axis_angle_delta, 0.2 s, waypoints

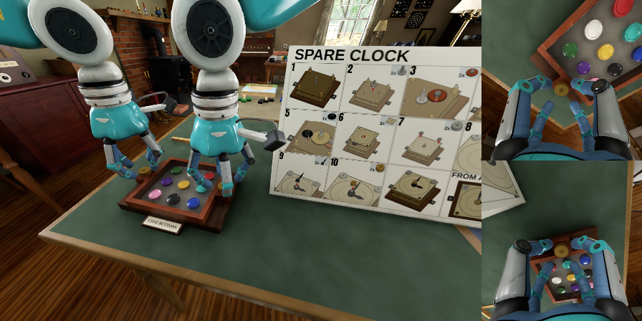R 382 -21 64, 0 -1 -100, -9 100 -1, 42, tips 0 -27 123, 28 0 123, 0 28 123, -28 0 123. L 456 144 64, 0 0 -100, -33 -95 0, 42, tips 0 27 123, 28 0 123, 0 -28 123, -28 0 124. Base. Head -10 37. Camera 162 -15 271, 79 -14 -60, -17 -98 0

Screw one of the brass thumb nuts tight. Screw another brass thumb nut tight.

right position: 0.0 0.0 0.0; rotation: 0.04 -0.04 -1.00 0.1; gripper: 4.1; thumb: 0.0 0.2 0.0; index: -0.2 0.0 0.0; middle: 0.0 -0.2 0.0; ring: 0.1 0.0 0.0
left position: 0.0 0.0 0.0; rotation: 0.05 0.78 0.63 0.1; gripper: 4.1; thumb: 0.0 -0.1 0.0; index: -0.1 0.0 0.0; middle: 0.0 0.1 0.0; ring: 0.2 0.0 0.0
base: 0.0 0.0 0.0
